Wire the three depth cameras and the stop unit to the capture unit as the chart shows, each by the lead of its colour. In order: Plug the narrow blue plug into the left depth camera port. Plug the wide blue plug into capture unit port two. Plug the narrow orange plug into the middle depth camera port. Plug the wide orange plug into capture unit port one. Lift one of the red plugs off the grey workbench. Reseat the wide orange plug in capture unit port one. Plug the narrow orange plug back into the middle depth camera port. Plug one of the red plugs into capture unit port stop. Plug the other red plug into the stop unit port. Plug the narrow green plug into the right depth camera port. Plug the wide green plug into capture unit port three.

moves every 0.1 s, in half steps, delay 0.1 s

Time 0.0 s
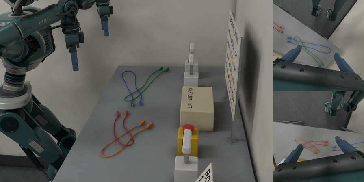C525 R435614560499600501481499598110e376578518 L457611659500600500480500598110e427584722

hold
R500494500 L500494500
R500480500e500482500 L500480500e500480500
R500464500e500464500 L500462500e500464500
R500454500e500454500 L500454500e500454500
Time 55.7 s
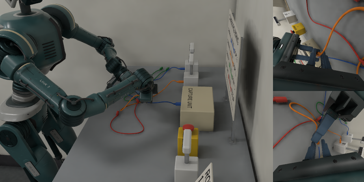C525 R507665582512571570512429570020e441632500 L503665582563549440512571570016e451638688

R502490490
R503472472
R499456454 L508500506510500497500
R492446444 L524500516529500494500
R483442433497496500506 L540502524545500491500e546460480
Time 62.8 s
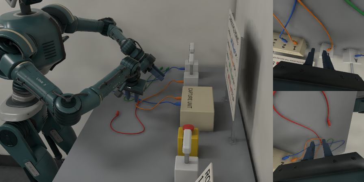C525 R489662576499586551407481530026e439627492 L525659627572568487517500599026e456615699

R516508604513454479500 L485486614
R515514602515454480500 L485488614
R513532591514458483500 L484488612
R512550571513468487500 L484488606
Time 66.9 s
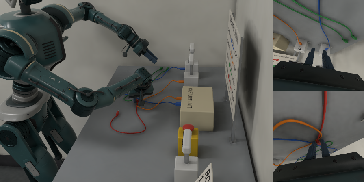C525 R493680605485579560403500475017e447636521 L519654667571569488516501599026e425598721

R498506507
R498510501
R500512500
R500500500
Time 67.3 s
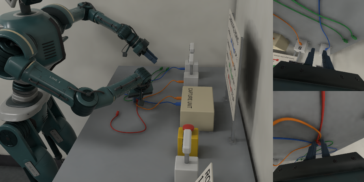C525 R492680607485578560403500475017e447636522 L519654667571569488516501599026e425598721

hold
hold
hold
hold
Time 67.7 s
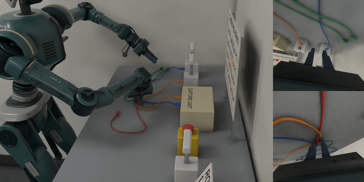C525 R492680607485579560403500475017e447636522 L519654667571569488516501599026e425598721

hold
R500500500500500500483
hold
hold
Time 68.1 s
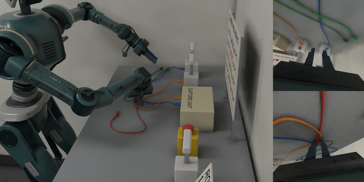C525 R492680607485579560403500475013e447636522 L519654667571569488516501599026e425598721

hold
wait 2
R500466497500506500500
R502434490500514500500
R507436474500540500500
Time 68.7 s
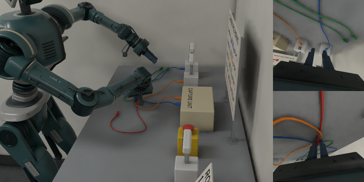C525 R492678607485579560403500477010e447635521 L520654667571569488516501599026e425598721

R511462460500566500500
R513482450503578500500
R515490449504580499500
R515496449503580500500
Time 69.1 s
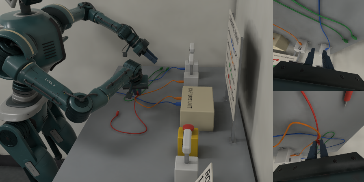C525 R494668599510579560401500517010e443636508 L519654667571569488516501599026e425598721

R514498452503580500500
R515498449503582500500
R515498449503582500500
R516498448502582499500
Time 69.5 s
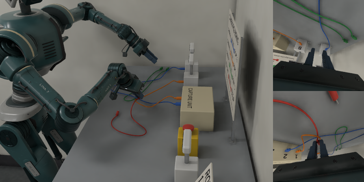C525 R497668588542579545427500568010e436641502 L519654667571569488516501599026e425598721

R516500448500582500500e493522526
R515500449501582502500e501518536
R515498449501580502500e505518543
R516500448500582500500e508516550
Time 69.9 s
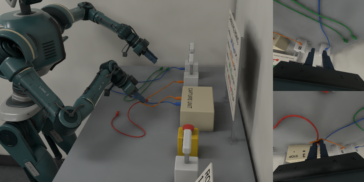C525 R500668577560579514478499597010e434646507 L520654667571569488516501599026e425598721

R519504445500582500500e511510551
R525520443500578500500e511508548
R533536439500568500500
R534548451498544501500
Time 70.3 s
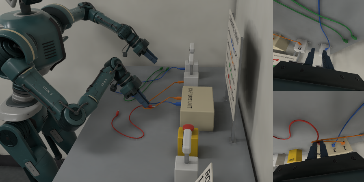C525 R505670566558579480535499594010e436648517 L519654667571569488516501599026e425598721

R530548467
R518532485
hold
hold
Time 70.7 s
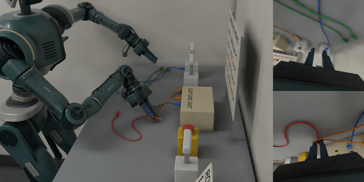C525 R510678559552579468553500585010e435649520 L520654667571569488516501599026e425598721

hold
R500502500
R489502506
R470500517
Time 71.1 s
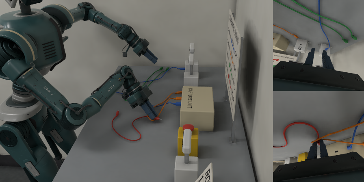C525 R510679559552579468552500585010e435649520 L520654667571569488516501599026e425598721

R456500526
R451504528
R461506519500502500500
R481506508
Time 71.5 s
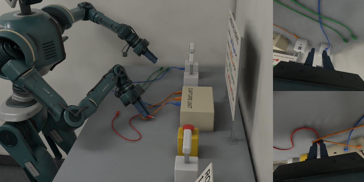C525 R502679564553579469552500586010e433652521 L519654667571569488516501599026e425598721

R494506499500500500514
R499504498498500501511
hold
hold
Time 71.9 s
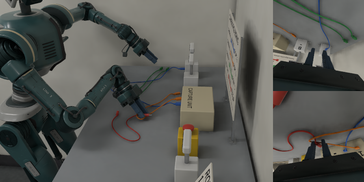C525 R500679565553579468552499586021e432653522 L520654667571569488516501599026e425598721

R497488497503506503500e508492501
R499464498504512505500
R498454504507526512500
R496468511514542520500e532478554
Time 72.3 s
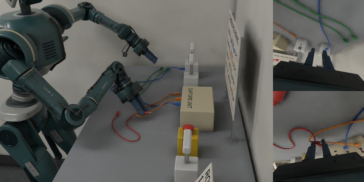C525 R500676565551580467555499583021e433652523 L520654667571569488516501599026e425598721

R496484517519552520500e559444527
R496494517521554519500e570420497
R497498513522554518500e555428494
R494502515527556514500e531458506
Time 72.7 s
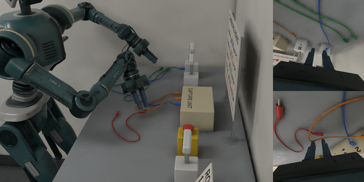C525 R499671568524590465583500556021e444642528 L520654667571569488516501599026e425598721

R493502519530560511500e515482511
R494502518532560510500e507490505
R497502518534560506500e505490491
R495502519533560502500e499500483
